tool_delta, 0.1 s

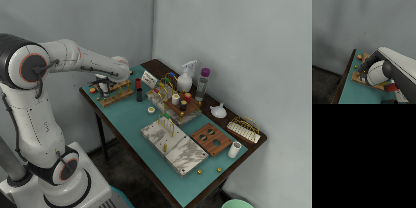R -231 720 818, -8 99 6, -48 -9 87, 2, tips 21 53 177, 34 76 179, 9 76 178, -14 60 80, -31 59 72. Base. Camera 808, 3 69 73, 100 -5 0

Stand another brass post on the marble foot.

R500492483500499501498t502510497i498494498m500496498r500500500l501499500 B500500500
